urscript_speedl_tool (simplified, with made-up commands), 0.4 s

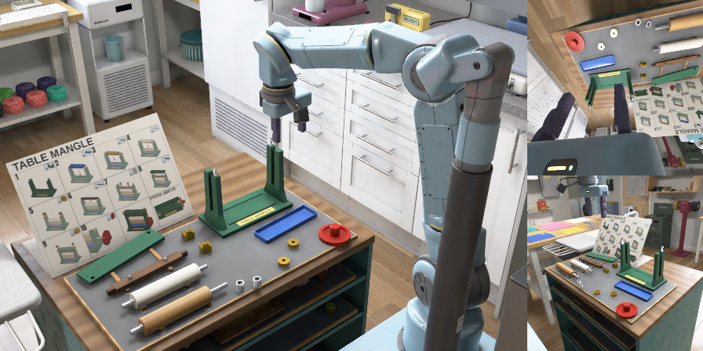R 21 652 1221, 0 100 0, -76 0 -65, 62. Base. Camera 1005, -1 52 85, 100 2 0

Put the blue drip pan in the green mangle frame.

speedl(in_tool([-0.033, -0.044, 0.146, 0.00, 0.00, -0.86]), a=5)
rq_move(35)
set_base([0.000, 0.000, 0.000])
